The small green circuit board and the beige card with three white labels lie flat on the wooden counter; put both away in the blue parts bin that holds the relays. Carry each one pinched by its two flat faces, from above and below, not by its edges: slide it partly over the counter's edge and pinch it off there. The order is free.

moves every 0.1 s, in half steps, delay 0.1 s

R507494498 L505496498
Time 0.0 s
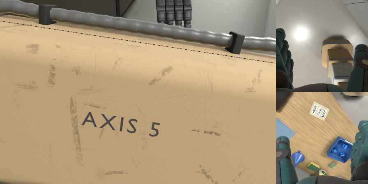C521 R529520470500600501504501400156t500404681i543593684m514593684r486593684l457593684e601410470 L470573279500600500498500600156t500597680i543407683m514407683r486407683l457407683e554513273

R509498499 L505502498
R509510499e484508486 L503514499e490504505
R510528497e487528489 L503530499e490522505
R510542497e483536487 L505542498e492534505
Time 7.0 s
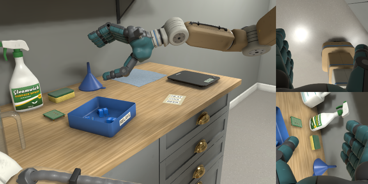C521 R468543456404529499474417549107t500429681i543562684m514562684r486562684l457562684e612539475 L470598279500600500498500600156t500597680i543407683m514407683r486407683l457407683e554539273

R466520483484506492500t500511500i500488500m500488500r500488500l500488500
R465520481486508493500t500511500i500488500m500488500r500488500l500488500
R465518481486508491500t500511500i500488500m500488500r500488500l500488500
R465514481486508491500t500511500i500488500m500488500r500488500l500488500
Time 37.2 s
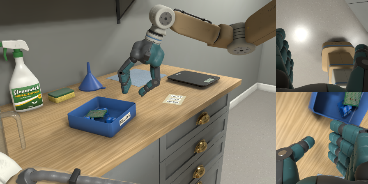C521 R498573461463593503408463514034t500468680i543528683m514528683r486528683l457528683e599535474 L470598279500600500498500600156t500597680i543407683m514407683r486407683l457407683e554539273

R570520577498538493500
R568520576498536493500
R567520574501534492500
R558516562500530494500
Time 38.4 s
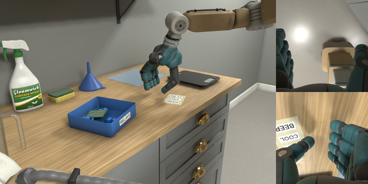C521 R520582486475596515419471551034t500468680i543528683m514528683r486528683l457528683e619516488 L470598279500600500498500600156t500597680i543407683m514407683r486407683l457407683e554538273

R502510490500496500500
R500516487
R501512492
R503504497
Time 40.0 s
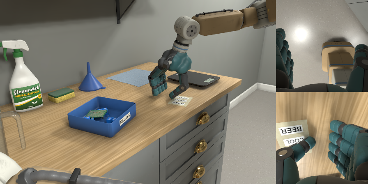C521 R529586479475596515418471549032t500471680i543528683m514528683r486528683l457528683e625514489 L471598279500600500498500600156t500597680i543407683m514407683r486407683l457407683e554538273

R540498478500500500500
R540498478t500495502
R540496478t500494502
R537498480
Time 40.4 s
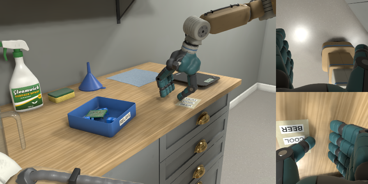C521 R536586474475596515418471549032t500470680i543528683m514528683r486528683l457528683e630507491 L470598279500600500498500600156t500597680i543407683m514407683r486407683l457407683e553538273

R532498484
R523498489
R515498495t500494501
hold
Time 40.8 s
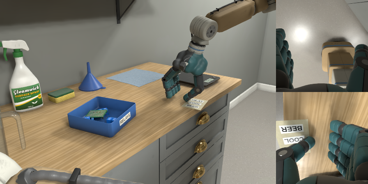C521 R541586472475596515418471549033t500469680i543528683m514528683r486528683l457528683e632499492 L471598279500600500498500600156t500597680i543407683m514407683r486407683l457407683e553538273

hold
R507498498
R510498497
hold
hold
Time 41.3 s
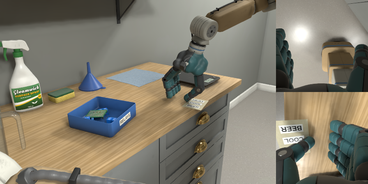C521 R541586471476596515418471549034t500469680i543528683m514528683r486528683l457528683e632498492 L470598279500600500498500600156t500597680i543407683m514407683r486407683l457407683e553538273

hold
hold
R508498496
R510498495
R511498493
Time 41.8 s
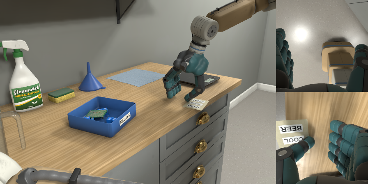C521 R542586471476596515418472549034t500468680i543528683m514528683r486528683l457528683e632498492 L470598279500600500498500600156t500597680i543407683m514407683r486407683l457407683e553538273

hold
hold
hold
R499490504
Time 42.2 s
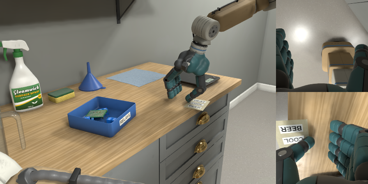C521 R542586470476596515418472549034t500468680i543528683m514528683r486528683l457528683e632497492 L471598279500600500498500600156t500597680i543407683m514407683r486407683l457407683e553538273

R492482505501500503500
R492474493500496504500t500499500
R495468473499492504500t500503499
R496462441495484507500
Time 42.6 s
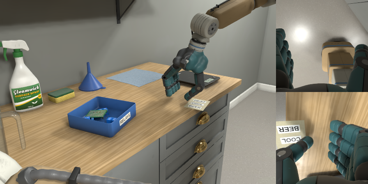C521 R540584470474596514417471548038t500465681i543528683m514528683r486528683l457528683e630494492 L470598279500600500498500600156t500597680i543407683m514407683r486407683l457407683e553538273

R493462414491476512500
R497472409490472516500
R497484416487472517500
R502494426485472518500
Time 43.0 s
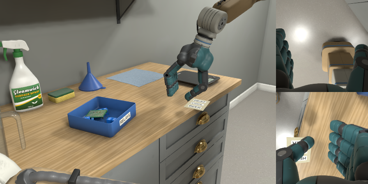C521 R538577452464593503412465534035t500467680i543528683m514528683r486528683l457528683e628488493 L470598279500600500498500600156t500597680i543407683m514407683r486407683l457407683e553538273

R504500437482472519500t500501500
R507506445481472523500
R511508453482474525500
R517510459484478526500
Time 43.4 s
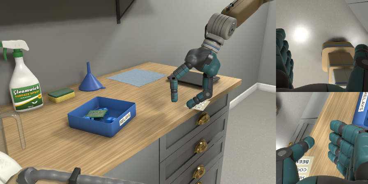C521 R538579438452586483413456520034t500468680i543528683m514528683r486528683l457528683e632488493 L470598279500600500498500600156t500597680i543407683m514407683r486407683l457407683e553538273

R525510462486480527500
R535510464487482529500
R542510467489484530500
R548512473493492530500
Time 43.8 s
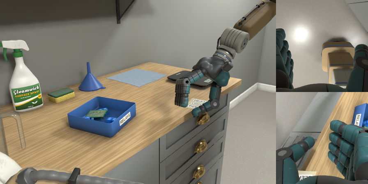C521 R543582429439572466421440513034t500468680i543528683m514528683r486528683l457528683e645496490 L470598279500600500498500600156t500597680i543407683m514407683r486407683l457407683e553538273

R550514480496500528500
R550516485498508523500
R547520489500514517500
R543524493500518511500
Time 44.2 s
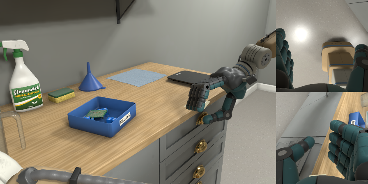C521 R553586425426558466435426516034t500468680i543528683m514528683r486528683l457528683e670512478 L471598279500600500498500600156t500597680i543407683m514407683r486407683l457407683e553538273

R541530494502520505500
R538534495502524501500
R536536496501528498500
R534536500504530495500
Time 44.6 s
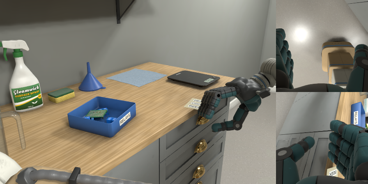C521 R561593425418554480442422525034t500468680i543528683m514528683r486528683l457528683e691528452 L471598279500600500498500600156t500597680i543407683m514407683r486407683l457407683e553538273

R532534505507532494500
R527530512508534495500
R525524520510534495500
R519510528514530497500
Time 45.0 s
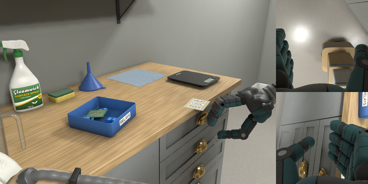C521 R566600427418557504448422535034t500468680i543528683m514528683r486528683l457528683e700537419 L471598279500600500498500600156t500597680i543407683m514407683r486407683l457407683e553538274

R516494538518526498500
R512484543521522501500
R508480541520520503500
R504476540521516506500
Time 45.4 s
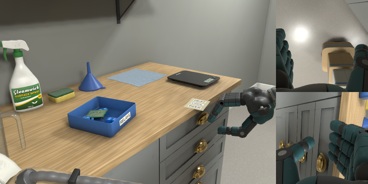C521 R569600435421556523453419534034t500468680i543528683m514528683r486528683l457528683e700539401 L471598279500600500498500600156t500597680i543407683m514407683r486407683l457407683e553538274

R499472538523512508500
R494470534522508510500
R489470530519504511500
R487478525516502510500
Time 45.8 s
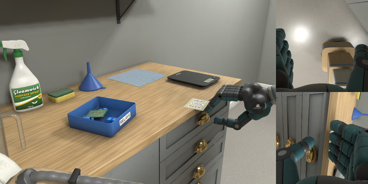C521 R569594444420546539461411524034t500468680i543528683m514528683r486528683l457528683e699540398 L471598279500600500498500600156t500597680i543407683m514407683r486407683l457407683e553538274

R484488522512500509500
R484498515508498507500
R488504510504496506500
hold
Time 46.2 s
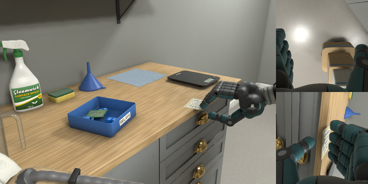C521 R565593448418538542466408517034t500468680i543528683m514528683r486528683l457528683e698542403 L471598279500600500498500600156t500597680i543407683m514407683r486407683l457407683e553538273

R499498502
hold
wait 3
R504500501
R506500502
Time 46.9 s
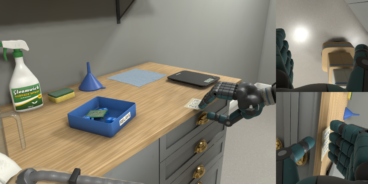C521 R564593449417537541466407517034t500468680i543528683m514528683r486528683l457528683e697543405 L471598279500600500498500600156t500597680i543407683m514407683r486407683l457407683e553538274

hold
hold
hold
R492498504t500505500i500495500m500495500r500495500l500495500
R485498507
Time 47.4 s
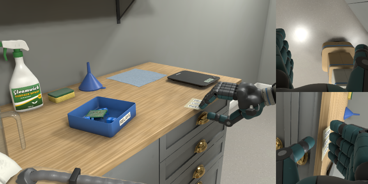C521 R565593449417538541466407517034t500468680i543528683m514528683r486528683l457528683e697542406 L471598279500600500498500600156t500597680i543407683m514407683r486407683l457407683e553538274

R481500510
R481500510t500505500i500495500m500495500r500495500l500495500
R482498508t500505500i500495500m500495500r500495500l500495500
R485498507
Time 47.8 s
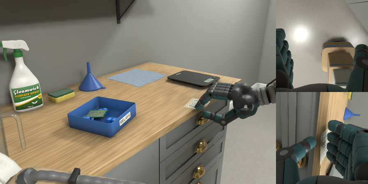C521 R561594451417538541466407517025t500473680i543523683m514523683r486523683l457523683e695545411 L470598279500600500498500600156t500597680i543407683m514407683r486407683l457407683e553538274

R492498504t500504500i500495500m500495500r500495500l500495500
R499498502t500504500i500496500m500496500r500496500l500496500
Rt500504500i500496500m500496500r500496500l500496500
R503496499t500504500i500495500m500495500r500495500l500495500
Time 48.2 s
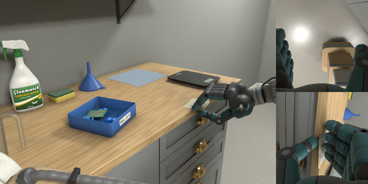C521 R558594452417538541466407517015t500477680i543518683m514518683r486518683l457518683e693547414 L470598279500600500498500600156t500597680i543407683m514407683r486407683l457407683e553538274

Rt500504500
Rt500504500i500496500m500496500r500496500l500496500
Rt500504500i500495500m500495500r500495500l500495500
Rt500504500
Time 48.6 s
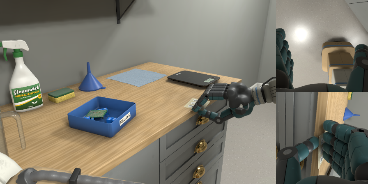C521 R558594452417538541466407517006t500481680i543513683m514513683r486513683l457513683e693547414 L471598279500600500498500600156t500597680i543407683m514407683r486407683l457407683e553538273

Rt500504500i500496500m500496500r500496500l500496500
Rt500501500m500501500r500501500l500501500
Rt500502499i500499499m500499499r500499499l500499499
Rt500505498i500498499m500498499r500498499l500498499
Rt500508496i500496498m500496498r500496498l500496498
Rt500507497
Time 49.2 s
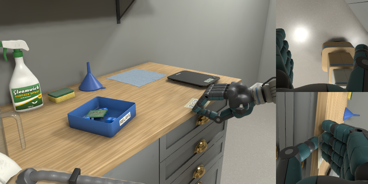C521 R558594452417537541466407516001t500484680i543510683m514510683r486510683l457510683e693547414 L471598279500600500498500600156t500597680i543407683m514407683r486407683l457407683e553538273

R503496499t500507497m500496498r500496498l500496498
R503482497
R500464496m500496499r500496499l500496499
R487444495
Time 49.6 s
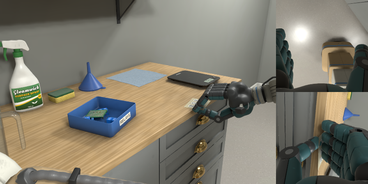C521 R558592452417537541467407516000t500485679i543510683m514510683r486510683l457510683e693546414 L470598279500600500498500600156t500597680i543407683m514407683r486407683l457407683e553538273

R470434495498502499500
R448438490497504497500
R432450483496506494500
R423460478495506492500
